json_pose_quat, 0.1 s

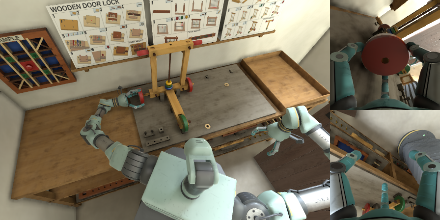R 425 -319 990, 1 0 -100, -71 70 0, 118, tips 0 -67 147, 58 33 147, -58 33 147. L 519 463 883, 63 -78 2, -1 1 100, 103, tips 0 61 147, 51 -30 147, -51 -29 147. Base. Camera -96 54 1780, 53 19 -83, 36 -93 2
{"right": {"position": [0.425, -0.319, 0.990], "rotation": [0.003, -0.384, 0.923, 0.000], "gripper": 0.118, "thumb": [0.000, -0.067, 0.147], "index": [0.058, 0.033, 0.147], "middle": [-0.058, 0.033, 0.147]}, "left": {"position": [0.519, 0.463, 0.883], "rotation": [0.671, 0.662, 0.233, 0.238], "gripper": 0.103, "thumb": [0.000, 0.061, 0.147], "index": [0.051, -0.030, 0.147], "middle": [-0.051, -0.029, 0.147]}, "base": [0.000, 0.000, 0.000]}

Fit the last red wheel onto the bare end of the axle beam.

{"right": {"thumb": [0.000, -0.066, 0.147], "index": [0.059, 0.033, 0.147], "middle": [-0.059, 0.033, 0.147]}, "left": {"position": [0.524, 0.458, 0.884], "gripper": 0.089, "thumb": [0.000, 0.044, 0.147], "index": [0.028, -0.016, 0.145], "middle": [-0.028, -0.017, 0.145]}}
